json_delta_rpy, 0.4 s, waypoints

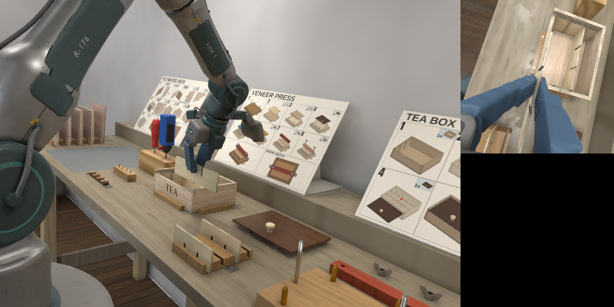R 593 -170 129, 29 30 -91, 70 -71 -1, 3. Base. Camera -380 -326 398, 97 7 -22, 9 -99 9

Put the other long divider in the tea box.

{"arm": {"position": {"x": 115.6, "y": 36.2, "z": -11.0}, "rotation": {"roll": 0.1, "pitch": -0.6, "yaw": -0.1}, "grip": 0.00}, "base": {"forward": 0.1, "left": 0.1, "turn_left": 0.0}}
